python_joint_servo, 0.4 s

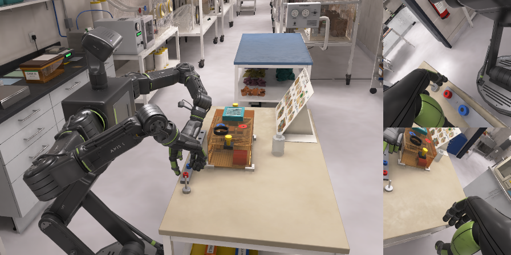R joints 111 79 -86 109 113 -76 -17, 412 -310 1112, -1 0 -100, 65 76 0, 38, tips 15 20 124, 21 74 125, 4 73 125, -12 74 122, -28 76 109. L joints 89 54 -99 120 116 -59 -57, 319 113 923, -1 0 -100, 39 92 0, 96, tips 15 13 123, 24 -106 124, 6 -106 125, -10 -40 69, -22 -38 63. Torso joints 410. Base. Camera 625 -1154 1665, -20 88 -44, 98 19 -5
right.servo_j([1.935, 1.375, -1.507, 1.895, 1.971, -1.330, -0.289])
right.gripper.move(0.038)
right.move_thumb(0.015, 0.020, 0.124)
right.move_index(0.021, 0.074, 0.125)
right.move_middle(0.004, 0.073, 0.125)
right.move_ring(-0.012, 0.074, 0.122)
right.move_little(-0.028, 0.076, 0.109)
left.servo_j([1.553, 0.936, -1.725, 2.100, 2.018, -1.023, -0.990])
left.gripper.move(0.096)
left.move_thumb(0.015, 0.013, 0.123)
left.move_index(0.024, -0.106, 0.124)
left.move_middle(0.006, -0.106, 0.125)
left.move_ring(-0.010, -0.040, 0.069)
left.move_little(-0.022, -0.038, 0.063)
torso.move(0.410)
base.move(0.000, 0.000, 0.000)

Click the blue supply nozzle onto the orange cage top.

right.gripper.move(0.039)
right.move_middle(0.004, 0.074, 0.126)
right.move_little(-0.027, 0.075, 0.110)
left.servo_j([1.490, 0.924, -1.746, 2.070, 1.966, -0.982, -1.026])
left.gripper.move(0.071)
left.move_thumb(0.015, -0.003, 0.124)
left.move_index(0.024, -0.085, 0.126)
left.move_middle(0.006, -0.085, 0.125)
left.move_ring(-0.010, -0.040, 0.066)
left.move_little(-0.021, -0.039, 0.060)
